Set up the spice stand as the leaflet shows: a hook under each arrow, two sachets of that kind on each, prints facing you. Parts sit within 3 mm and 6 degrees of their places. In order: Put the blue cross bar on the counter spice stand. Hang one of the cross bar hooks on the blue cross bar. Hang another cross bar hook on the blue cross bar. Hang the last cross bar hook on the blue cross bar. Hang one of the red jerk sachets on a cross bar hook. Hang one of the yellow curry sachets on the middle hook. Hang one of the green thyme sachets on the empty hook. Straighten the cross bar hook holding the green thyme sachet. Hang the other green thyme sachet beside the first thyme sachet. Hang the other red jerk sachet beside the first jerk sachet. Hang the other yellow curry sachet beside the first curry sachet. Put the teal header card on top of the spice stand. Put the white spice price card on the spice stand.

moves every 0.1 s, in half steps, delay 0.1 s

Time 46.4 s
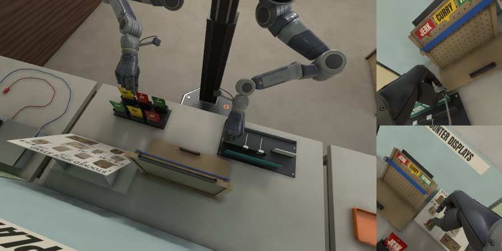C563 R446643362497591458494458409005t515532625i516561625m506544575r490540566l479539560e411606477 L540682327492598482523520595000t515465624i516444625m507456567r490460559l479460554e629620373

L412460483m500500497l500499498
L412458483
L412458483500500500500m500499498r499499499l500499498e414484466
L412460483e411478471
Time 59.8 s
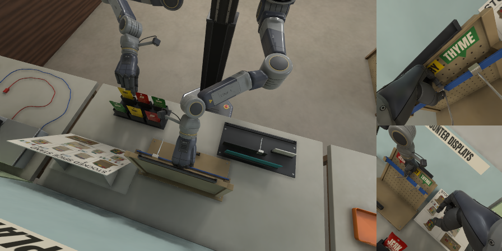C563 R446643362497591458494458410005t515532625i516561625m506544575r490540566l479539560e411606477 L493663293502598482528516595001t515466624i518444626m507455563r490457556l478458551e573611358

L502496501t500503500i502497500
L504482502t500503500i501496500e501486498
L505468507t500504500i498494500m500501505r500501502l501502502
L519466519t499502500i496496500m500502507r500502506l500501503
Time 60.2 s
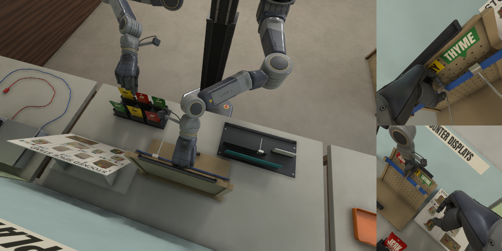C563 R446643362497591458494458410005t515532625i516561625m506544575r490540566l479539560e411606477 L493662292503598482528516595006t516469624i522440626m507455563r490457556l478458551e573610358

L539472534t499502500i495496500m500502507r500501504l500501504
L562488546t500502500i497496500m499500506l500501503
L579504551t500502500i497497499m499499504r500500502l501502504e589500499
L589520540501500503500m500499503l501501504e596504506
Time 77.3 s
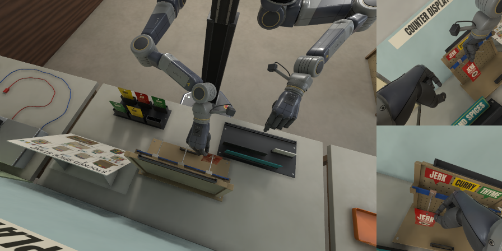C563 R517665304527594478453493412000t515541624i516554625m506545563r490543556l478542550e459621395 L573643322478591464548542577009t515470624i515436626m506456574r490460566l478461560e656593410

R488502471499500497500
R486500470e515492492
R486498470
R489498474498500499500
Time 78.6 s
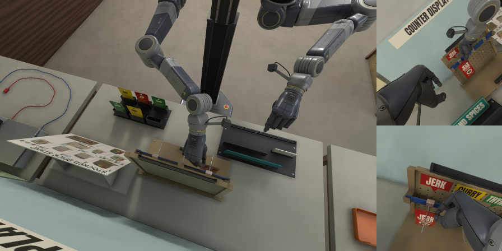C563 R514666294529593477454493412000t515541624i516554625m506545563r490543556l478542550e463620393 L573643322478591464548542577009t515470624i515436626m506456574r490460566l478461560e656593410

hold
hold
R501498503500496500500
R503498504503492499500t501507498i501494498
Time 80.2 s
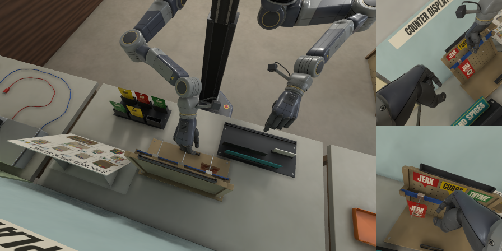C563 R503659311530593479456494410004t515533624i515561625m506544570r490541563l478540556e444619402 L572643322478591464548542577009t515470624i515436626m506456574r490460566l478461560e656593410

R432506582502500505500m500500502r500500502e432510557
R429510575503500508500m500500502r500500502l500500502e437506559
R423512568504500509500m500500502e442504562
R419512564505498512500m500500502r500499501l501500501e445500566
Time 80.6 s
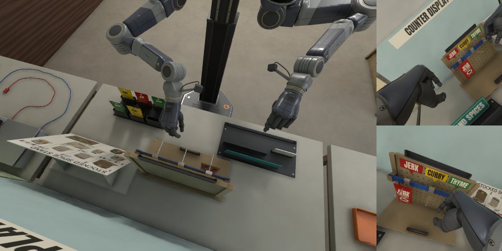C563 R490660326525595479456492410005t515533624i515561625m506544573r490541565l478540558e432621413 L572643322478591464548542577009t515470624i515436626m506456574r490460566l478461560e656593410

R417512563505500512500r500499501l501500501e451500567
R417512563505500512500e456500570
R417512563503500511500l500499501e461498574
R418512561502500513500e463496578
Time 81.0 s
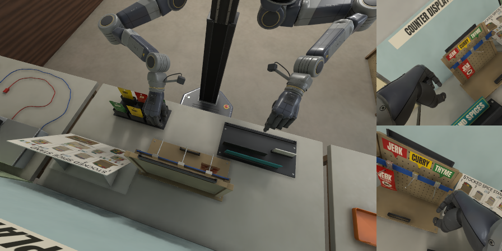C563 R471663339517597482457491410005t515533624i515561625m507544574r490540566l479540559e421621428 L572643322478591464548542577009t515470624i515436626m506456574r490460566l478461560e656593410

R418512561504500514500e468492578
R420512562505502512500e475492577
R420512562503502511500e479490582
R418512561502500513500e485490585
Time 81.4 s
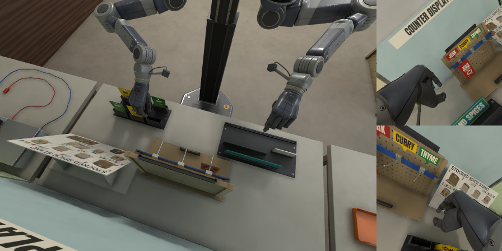C563 R450666354507599485457489410005t515533624i515561625m507544574r490540566l478539559e412620451 L572643322478591464548542577009t515470624i515436626m506456574r490460566l478461560e656593410

R418512561502500513500e489486585
R421514560503500511500e496486581
R425524557504500509500e501496580
R434534553503500508500e507502569
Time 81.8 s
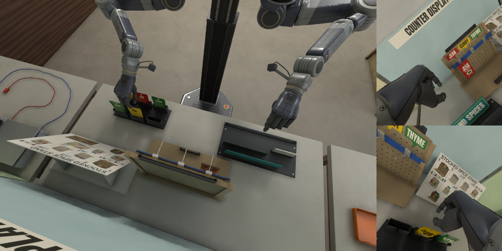C563 R434670366499599487458487410005t515533624i515561625m507544574r490540566l478539559e411617466 L572643322478591464548542577009t515470624i515436626m506456574r490460566l478461560e656593410

R454536539e508508549
R474532524e507512529
R487518511
hold
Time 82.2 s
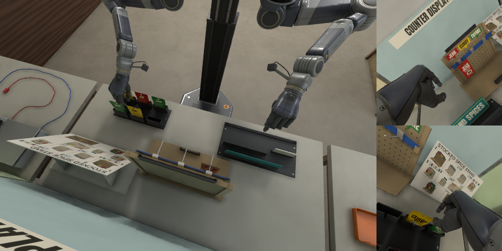C563 R425677373496599487459487410005t515533624i515561625m507544574r490540566l478539559e413619478 L572643322478591464548542577009t515470624i515436626m506456574r490460566l478461560e656593410

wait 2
R501498503
R501500503
R501510503
R502522501
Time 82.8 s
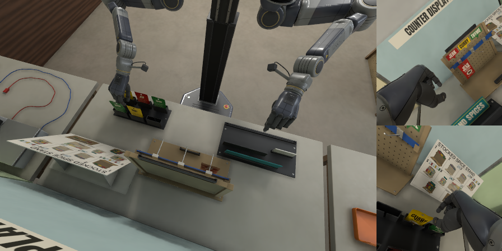C563 R425678373496599487459487410005t515533624i515561625m507544574r490540566l478539559e413620478 L572643322478591464548542577009t515470624i515436626m506456574r490460566l478461560e656593410

R502530501499502502500
R501530503t500503500i500496500
R501524503t500504500
R501514503t500504500i500495500
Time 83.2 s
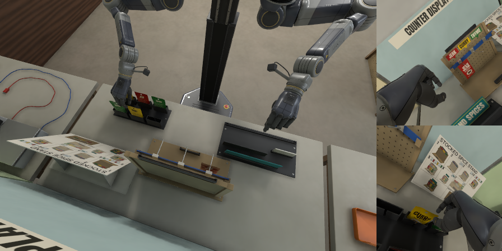C563 R425684373495599487458486410001t515535624i516558626m507544574r490540566l478539559e414626478 L572643322478591464548542577009t515470624i515436626m506456574r490460566l478461560e656593410

R501506503t500504500i500495500
Rt500504500i501495500
Rt500504500i501495499
Rt500501500i500497500
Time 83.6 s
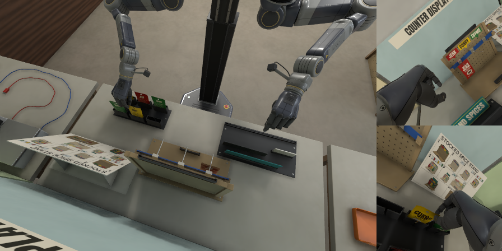C563 R425685373495599487458486410000t515538624i516554626m507544574r490540566l478539559e414626479 L572643322478591464548542577009t515470624i515436626m506456574r490460566l478461560e656593410

Rt501504498i501495498m500500499r500500499
Rt501508497i501491497m500500497r500500497l501501498
Rt501510496i502490496
Rm500500497r500500497l501501497
R502498501t501509497m500500497r500500497
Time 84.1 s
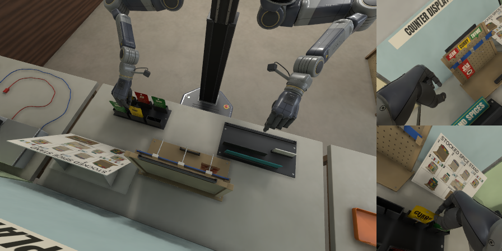C563 R425685373495599487458486410000t515539624i517552625m507544572r490540564l479540558e414626478 L572643322478591464548542577009t515470624i515436626m506456574r490460566l478461560e656593410

Rm500500497r500500497l500500498
Rm500500497r500500497l500500498
hold
Rm500500497r500501497l500501498
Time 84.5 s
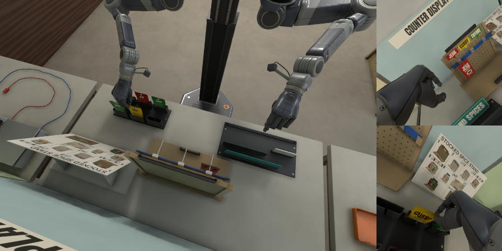C563 R425685373495599487458486410000t515539624i517552625m507544568r490540560l479540555e414626478 L572643322478591464548542577009t515470624i515436626m506456574r490460566l478461560e656593410

hold
R502490501m500500497r500501498l500501498
R502472501e493476496
R499448502e488458496
R499428502m500501499r500501499l500501499e488448498
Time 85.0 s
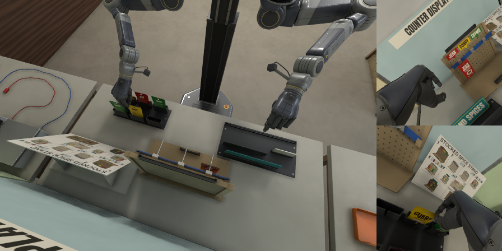C563 R425683373495599487458486410000t515539624i517552625m507544564r490541557l478541552e414624478 L572643322478591464548542577009t515470624i515436626m506456574r490460566l478461560e656593410

R510420494e488450489
R525426484e489460469
R546448468499500497500t502509497r499501499e490478445
R567476450500502496500e491498418
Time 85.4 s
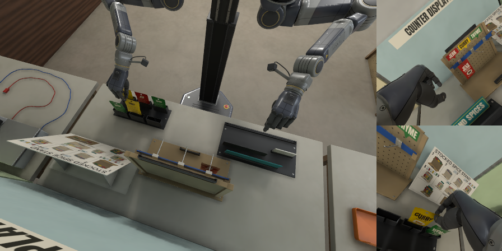C563 R428667371495599487458486410000t515539624i517552625m507545563r490542556l478542551e411614475 L572643322478591464548542577009t515470624i515436626m506456574r490460566l478461560e656593410

R579494440500502496500e498508397
R583500437e505508392
R582500439499500497500e516510393
R584500440500500496500e524510395
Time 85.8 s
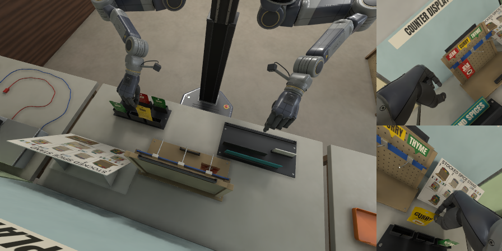C563 R446664357498599487457488411000t515539624i517552625m507545563r490543556l478542551e412615449 L572643322478591464548542577009t515470624i515436626m506456574r490460566l478461560e656593410

R583500442500500496500e531506399
R581500441499500497500e538504402
R582498439499502497500e545506406
R582498439500502496500e551506412
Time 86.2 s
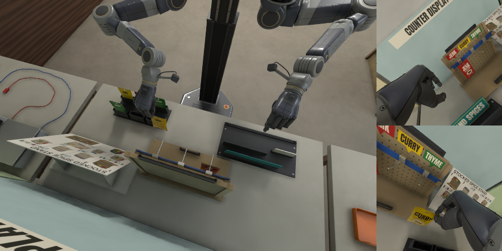C563 R462664345501599487456489411000t515539624i517552625m507545563r490543556l478542551e418615432 L572643322478591464548542577009t515470624i515436626m506456574r490460566l478461560e656593410

R581500441500500496500e557502417
R579498440499500497500e564500421
R574498442497500496500e562502433
R565500446e562502442
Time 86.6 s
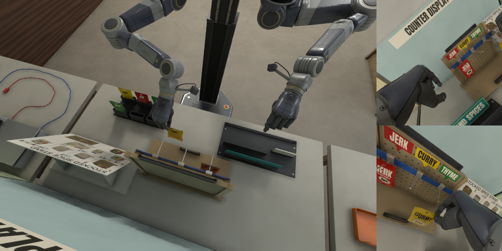C563 R481664331503599488455491411000t515539624i517552625m507545563r490543556l478542551e431616413 L572643322478591464548542577009t515470624i515436626m506456574r490460566l478461560e656593410

R552500453e556502453
R537500463e545500465
R523500478
R508498493
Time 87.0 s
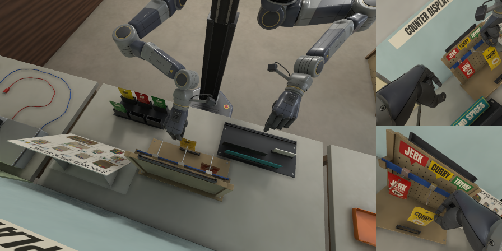C563 R493665320504599488455491411000t515539624i517552625m507545563r490543556l478542551e443616402 L573643322478591464548542577009t515470624i515436626m506456574r490460566l478461560e656593410

hold
hold
hold
hold
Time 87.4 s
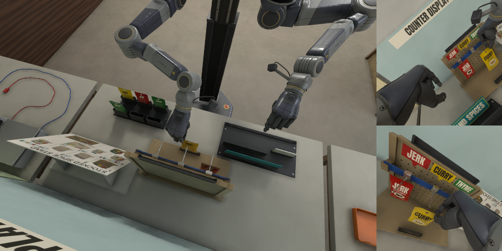C563 R494665318505599487455491411000t515539624i517552625m507545563r490543556l478542551e444616402 L572643322478591464548542577009t515470624i515436626m506456574r490460566l478461560e656593410

R496500503
hold
hold
hold
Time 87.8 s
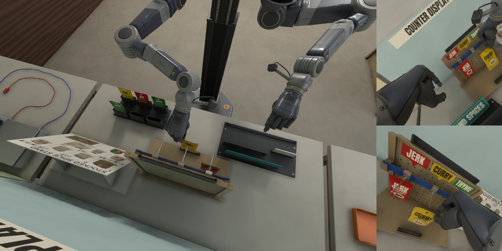C563 R494665318505599487455491411000t515539624i517552625m507545563r490543556l478542551e444616402 L573643322478591464548542577009t515470624i515436626m506456574r490460566l478461560e656593410

R495498493497500501500
R491498484
R488500480497500501500
R491502479
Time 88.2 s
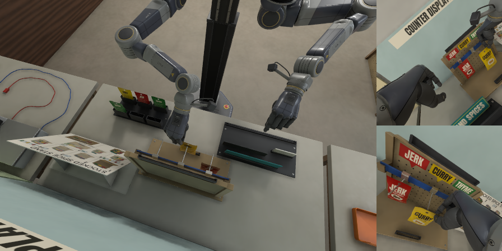C563 R492665315504599486455489411000t515539624i517552625m507545563r490543556l478542551e445616401 L573643322478591464548542577009t515470624i515436626m506456574r490460566l478461560e656593410

R490502477498500499500
R491502475
R488502471497500496500e511498492
R486500470
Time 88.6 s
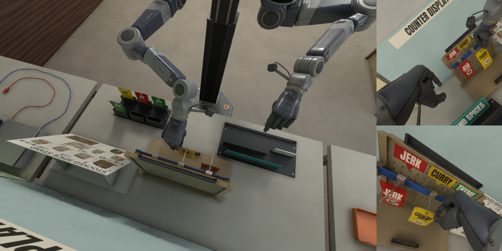C563 R491666310505599485455489411000t515539624i517552625m507545563r490543556l478542551e446617400 L572643322478591464548542577009t515470624i515436626m506456574r490460566l478461560e656593410

R486498470497498496500
R489498474
R491500486
hold
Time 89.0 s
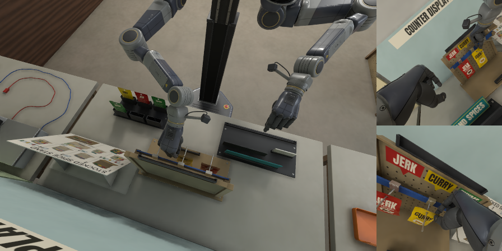C563 R488666303507599484456489411000t515539624i517552625m507545563r490543556l478542551e448617399 L572643322478591464548542577009t515470624i515436626m506456574r490460566l478461560e656593410

hold
hold
R498498504501500498500t501505499i500496499
R498498504499500497500t499500500i500499500
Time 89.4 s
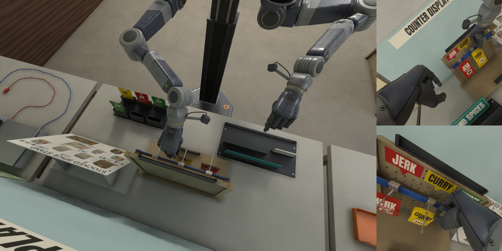C563 R488666303507598484456489411000t515539624i517552625m507545563r490543556l478542551e449617399 L573643322478591464548542577009t515470624i515436626m506456574r490460566l478461560e656593410

Rt500498500i500501500
R499496502500500500500t500497500i500502500
R499484502
R499470506t500501500i500499500
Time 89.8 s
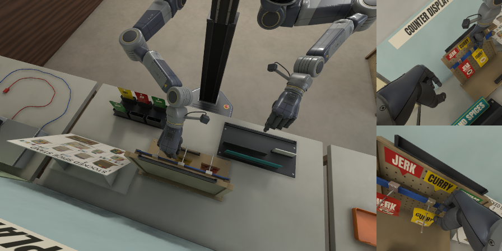C563 R488665303508598484456489411000t515536624i517554626m507545563r490543556l478542551e448617399 L572643322478591464548542577009t515470624i515436626m506456574r490460566l478461560e656593410

R491466518t500497500i499506500m500498503r500500503l501498502
R479470532m500498505r500499504l500499503e468482517
R463484557i499506499m500499507r500498507l500499504
R452494579t500498500i499503500l500499502
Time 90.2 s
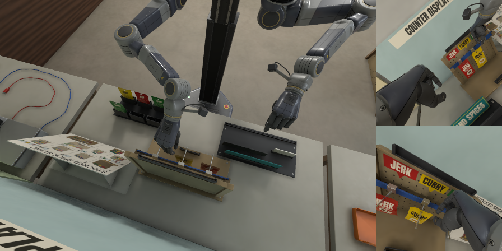C563 R485659307507598484456489411002t515534624i516559626m507543567r490542559l478541554e445614401 L573643322478591464548542577009t515470624i515436626m506456574r490460566l478461560e656593410

R444500586502500501500r500500503l501498504
R440502584m500500502r500500502e436508566
R436506579501500503500m500500502r500500502l501499503e437500573
R429508575503500504500m500500502r500500502
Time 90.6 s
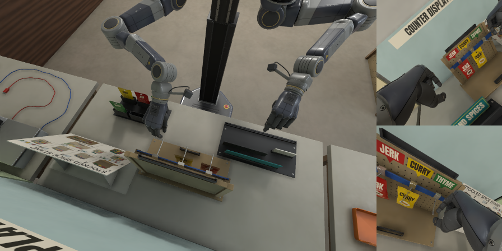C563 R471660327506598484456488411004t515533624i515561626m507543572r490540565l478539558e426615418 L572643322478591464548542577009t515470624i515436626m506456574r490460566l478461560e656593410

R425508569502500505500m499500502
R423512565502498505500r500500501l500500501e458504580
R420512562503498506500e462496581
R418512561503500506500e468496583
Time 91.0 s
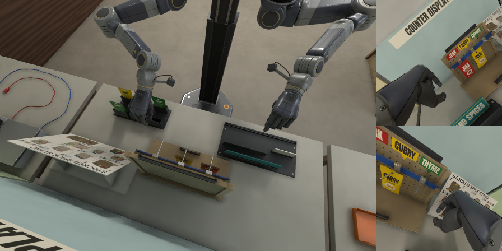C563 R453662342502599485457488411004t515533624i515561626m506543574r490541566l478539560e416616437 L572643322478591464548542577009t515470624i515436626m506456574r490460566l478461560e656593410

R420512562503500506500e476504584
R421512560502500505500e481502587
R421514560502500505500e486498587
R420512562503500506500e491494581
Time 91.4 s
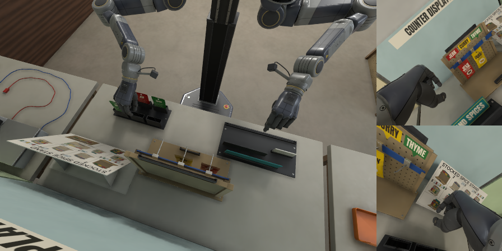C563 R437665353498599486457487410004t515533624i515561626m506543574r490541566l478539560e412616452 L572643322478591464548542577009t515470624i515436626m506456574r490460566l478461560e656593410

R420510562503500508500e496494584
R420512562501500507500e503492581
R423512561502500505500e506488575
R423514561502500505500e510492571
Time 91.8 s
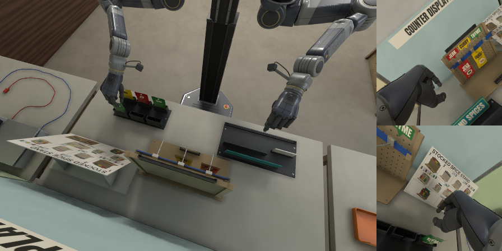C563 R419668367493599488458486410004t515533624i515561626m506543574r490541566l478539560e411615471 L572643322478591464548542577009t515470624i515436626m506456574r490460566l478461560e656593410

R426524558502500505500e513496561
R436534552e514504550
R455536538501500503500e511510535
R474532523e507510517
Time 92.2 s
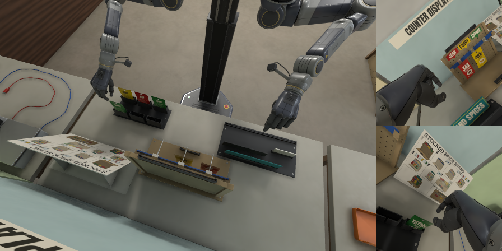C563 R403675379490599489459486410004t515533624i515561626m506543574r490541566l478539560e414615487 L572643322478591464548542577009t515470624i515436626m506456574r490460566l478461560e656593410

R490518511e503504508
Re501504503
R501498503
hold
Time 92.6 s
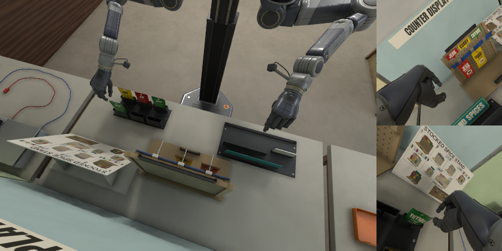C563 R402677380490599489459486410004t515533624i515561626m506543574r490541566l478539560e415616488 L572643322478591464548542577009t515470624i515436626m506456574r490460566l478461560e656593410

hold
hold
R502498501
R504498500
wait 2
